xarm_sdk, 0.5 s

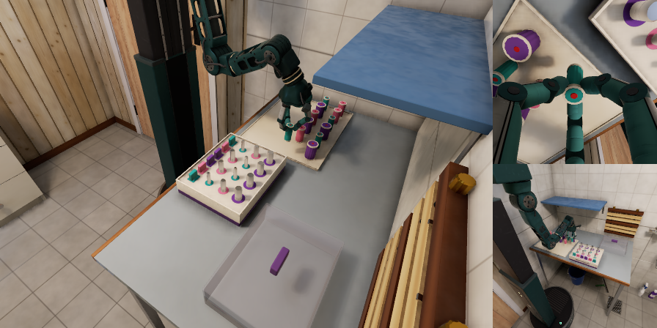R 482 -28 968, 1 0 -100, -95 -30 -1, 16, tips 0 -17 151, 13 8 150, -14 8 151. Base. Camera 776 -705 1468, -41 60 -68, 81 59 4
arm.set_servo_cartesian([481.9, -28.3, 967.8, -179.5, -0.2, -72.6])
arm.set_gripper_position(91)
arm.move_thumb(0.0, -16.8, 151.2)
arm.move_index(13.4, 7.8, 150.4)
arm.move_middle(-14.1, 8.1, 150.7)
base.move(0.0, 0.0, 0.0)

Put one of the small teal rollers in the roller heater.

arm.set_servo_cartesian([441.4, -165.3, 1008.6, -180.0, -0.2, -79.5])
arm.set_gripper_position(7)
arm.move_thumb(0.0, 3.9, 139.2)
arm.move_index(-12.5, -7.2, 131.4)
arm.move_middle(12.9, -6.9, 131.7)
